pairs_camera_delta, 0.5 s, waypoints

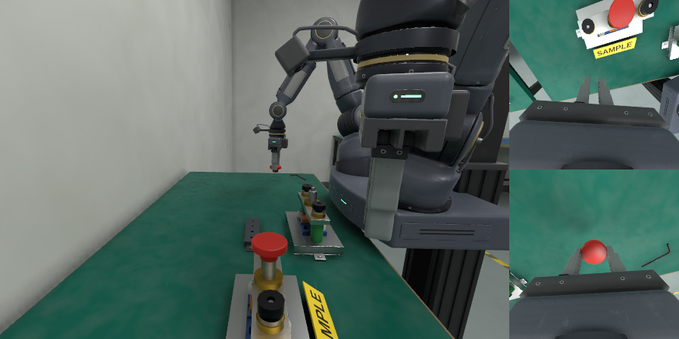R 87 -16 1009, -2 97 24, 27 -23 93, 46. L 114 47 225, -1 97 23, 37 -21 90, 15. Base. Camera 314, 1 -97 -23

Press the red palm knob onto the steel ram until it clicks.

R: position x=+28 y=+0 z=-198 rotation rx=-0.3 ry=+0.0 rz=-0.1 grip=-10 | L: position x=+0 y=+0 z=+0 | base forward=+0 left=+0 turn_left=+0.0
